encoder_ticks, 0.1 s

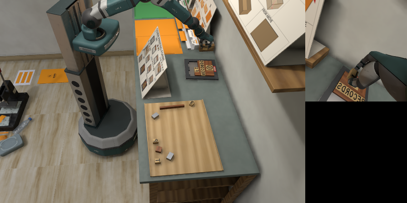R joints -25 60 71 12 11, 708 323 160, -3 11 -99, 96 27 0, 14, tips 15 26 124, 15 67 126, 7 44 66. Torso joints 786. Base. Camera 793 -1047 1172, -21 60 -77, 94 33 0
1766,2728,2853,2184,2176,14,15,26,124,15,67,126,7,44,66,786,0,0,2048

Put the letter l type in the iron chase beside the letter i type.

1784,2729,2958,2078,2147,0,15,37,122,16,56,123,7,44,64,786,0,0,2048
